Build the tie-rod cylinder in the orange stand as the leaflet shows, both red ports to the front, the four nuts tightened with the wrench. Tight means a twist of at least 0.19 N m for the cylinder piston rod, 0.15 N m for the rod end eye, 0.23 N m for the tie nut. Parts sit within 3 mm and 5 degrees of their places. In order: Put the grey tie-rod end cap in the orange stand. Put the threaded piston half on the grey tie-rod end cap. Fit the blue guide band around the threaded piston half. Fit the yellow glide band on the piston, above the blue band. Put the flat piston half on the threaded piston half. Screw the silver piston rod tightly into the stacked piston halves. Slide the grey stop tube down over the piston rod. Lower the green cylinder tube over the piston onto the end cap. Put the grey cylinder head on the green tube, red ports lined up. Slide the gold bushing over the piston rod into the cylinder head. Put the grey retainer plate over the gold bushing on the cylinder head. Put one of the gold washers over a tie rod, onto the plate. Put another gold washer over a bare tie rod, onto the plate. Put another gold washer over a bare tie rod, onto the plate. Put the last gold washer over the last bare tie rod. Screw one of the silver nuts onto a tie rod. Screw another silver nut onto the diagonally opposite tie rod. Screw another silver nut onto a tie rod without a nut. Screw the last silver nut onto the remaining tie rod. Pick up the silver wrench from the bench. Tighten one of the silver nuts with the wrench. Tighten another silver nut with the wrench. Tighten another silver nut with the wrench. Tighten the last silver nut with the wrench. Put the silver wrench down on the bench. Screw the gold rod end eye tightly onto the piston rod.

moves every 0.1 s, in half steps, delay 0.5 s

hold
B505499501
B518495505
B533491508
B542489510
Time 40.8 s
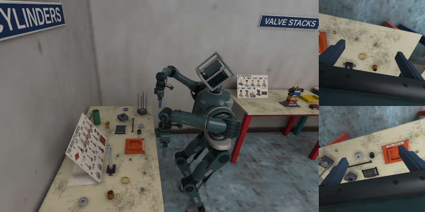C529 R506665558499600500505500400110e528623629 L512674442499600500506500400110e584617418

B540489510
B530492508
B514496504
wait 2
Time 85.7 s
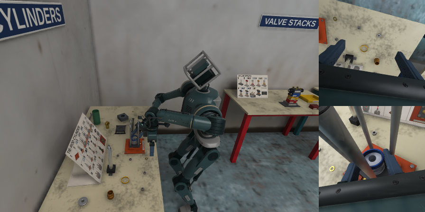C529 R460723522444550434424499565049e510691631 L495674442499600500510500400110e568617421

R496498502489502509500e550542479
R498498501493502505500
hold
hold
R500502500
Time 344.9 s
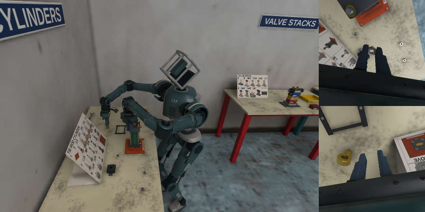C529 R402719557500600500510500401025e439658622 L458684496500600500583500444016e511642444

L499542513500492500500
L499526503
hold
hold
hold
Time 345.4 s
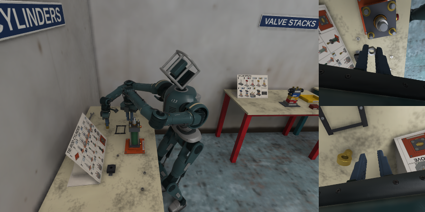C529 R402719557500600500510500401025e439658622 L456677514500600499596500472016e503636457

L502504499
L502508499
L500510500502498499500
L500510500
L502510499
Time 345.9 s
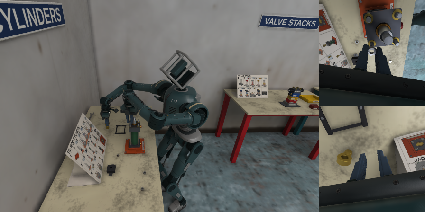C529 R402719557500600500510500401025e439658622 L455683515500600499597500476016e502638457

L502510499
L500512500
L500512500
L500516500
L500518500
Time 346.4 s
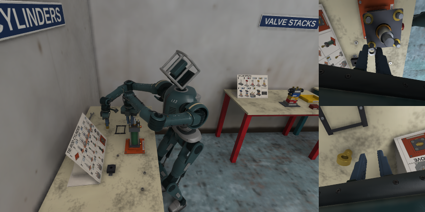C529 R402719557500600500510500401025e439658622 L456686515500600500597500477016e502640456

L500512500
L500506500500500500500
hold
hold
L500506500500548500496
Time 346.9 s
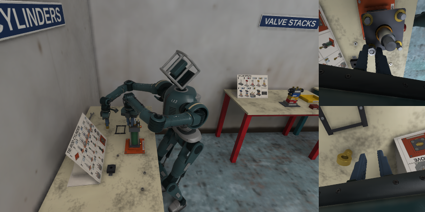C529 R402719557500600500510500401025e439658622 L456689515500600500597500477016e501642456

L502506499500598500508
L502506499500614500500e499510498
L502506499500616500500
L502506499500616500500
L502506499500616500500e501506497
L501506497500616500500
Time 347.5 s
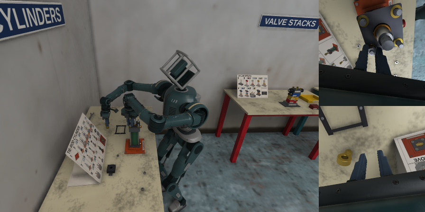C529 R402719557500600500510500401025e439658622 L456689515500600500583500444016e501643456

L499506498500616500500
L499506498500616500500
L499506498500616500500
L499506498500616500500e497504503
L499506498500616500500
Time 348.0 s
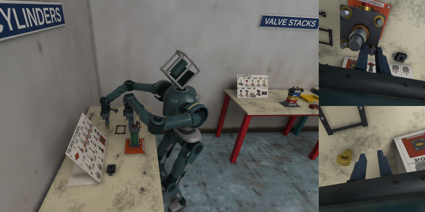C529 R402719557500600500510500401025e439658622 L456690515499600500489500401016e501645455

L500506500500616500500
L500506500500616500500
L500506500500616500500e497504503
L500506500500616500500
L500506500500616500500
